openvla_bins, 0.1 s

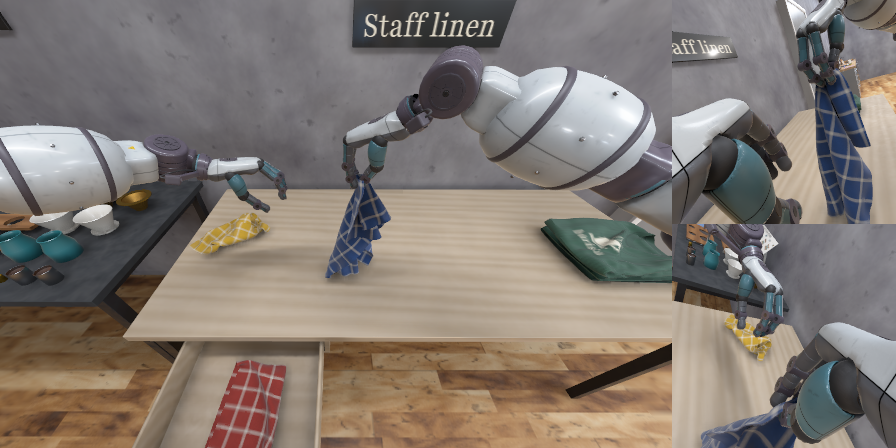R 56 -101 532, -8 72 69, -79 -46 40, 0, tips 16 55 150, 32 65 154, 5 71 155. L -176 -67 623, 52 67 53, -76 64 -6, 36, tips 21 -30 153, 30 -86 155, 6 -86 155. Base. Head 0 40. Camera 1457, 0 -76 -64

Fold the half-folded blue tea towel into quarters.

129 124 125 129 131 131 0 128 128 128 128 128 128 128 128 128 125 130 125 122 125 117 77 128 128 128 128 128 128 128 128 128 128 128 128 128 128
